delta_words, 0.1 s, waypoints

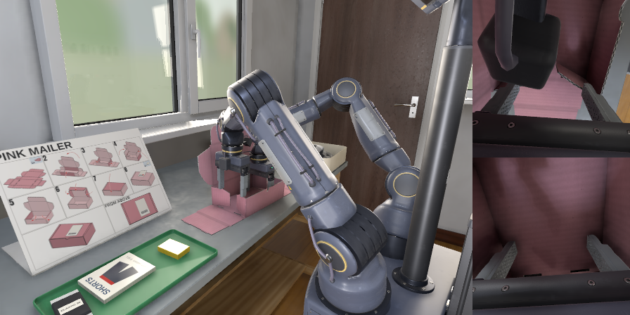R 85 427 1026, 0 100 0, -73 0 69, 98. L -12 368 908, 0 100 0, 75 1 -66, 87. Base. Camera 447, 0 28 96, 100 -1 0

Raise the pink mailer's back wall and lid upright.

R right 6 up 61 away 7 cw 1 close 40 L right 1 down 11 tipaway 0 open 1 B500500500
